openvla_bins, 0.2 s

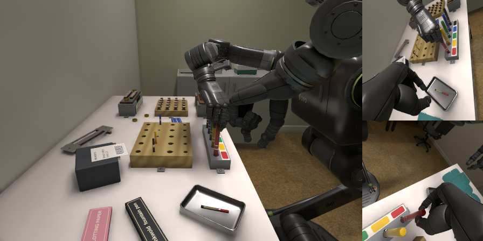R 115 17 636, -1 92 39, 46 35 -82, 2, tips 15 35 124, 16 59 125, 6 44 69, -10 40 61, -21 40 55. L 138 35 385, -1 92 39, 57 32 -75, 5, tips 16 -32 124, 16 -62 125, 7 -43 75, -10 -40 66, -22 -39 60. Base. Camera 402, 1 -92 -39

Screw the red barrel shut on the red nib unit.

128 128 128 128 192 155 0 128 128 128 128 128 128 128 128 127 128 128 127 127 128 127 128 128 128 128 128 128 15 128 128 128 128 128 128 128 128 128 128 128 128 128 128 128 128 128 128
